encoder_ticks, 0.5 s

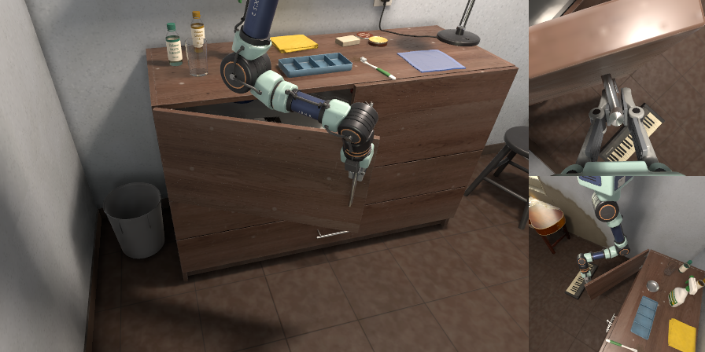R joints -45 -25 112 26 -89 -97, 50 195 741, -34 28 -90, 63 77 0, 12. Torso joints 301. Base. Camera 817 -235 1392, -77 17 -62, 21 98 1
1533,1760,3317,2341,1038,949,12,301,0,0,2048

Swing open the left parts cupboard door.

1906,1824,3275,2308,923,746,0,301,0,0,2048
